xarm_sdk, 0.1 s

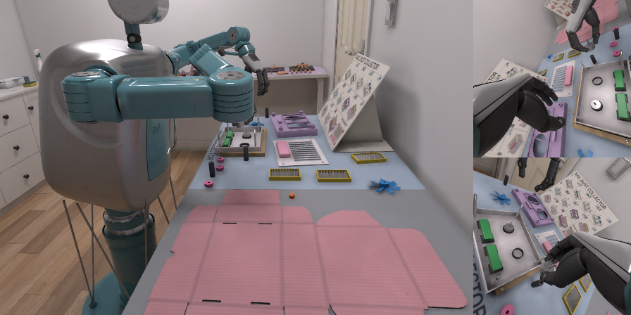R 392 99 124, 0 0 -100, 86 50 -1, 20, tips 15 27 124, 24 62 125, 7 62 126. L 430 331 167, 0 -1 -100, -71 71 -1, 36, tips 15 -21 124, 24 -73 125, 6 -72 125. Base. Camera 513 -891 418, -13 91 -39, 99 11 -6
right.set_servo_cartesian([392.5, 98.8, 123.5, -179.7, 0.0, 120.1])
right.set_gripper_position(179)
right.move_thumb(14.9, 26.8, 124.4)
right.move_index(23.9, 61.8, 125.0)
right.move_middle(6.7, 62.3, 125.7)
left.set_servo_cartesian([429.9, 330.9, 167.5, -179.6, -0.1, -134.9])
left.set_gripper_position(320)
left.move_thumb(14.8, -21.4, 124.3)
left.move_index(24.3, -72.7, 125.1)
left.move_middle(6.1, -72.4, 125.2)
base.move(0.0, 0.0, 0.0)

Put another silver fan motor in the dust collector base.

right.set_servo_cartesian([392.5, 98.3, 123.8, -179.7, -0.1, 120.1])
right.set_gripper_position(46)
right.move_thumb(17.0, 39.3, 121.4)
right.move_index(22.8, 56.4, 123.5)
right.move_middle(5.7, 54.8, 122.2)
left.set_servo_cartesian([430.1, 330.2, 167.7, -179.6, -0.1, -134.9])
left.move_thumb(14.8, -21.5, 124.3)
left.move_index(24.3, -72.8, 125.0)
left.move_middle(6.1, -72.5, 125.1)
base.move(0.0, 46.2, 0.0)
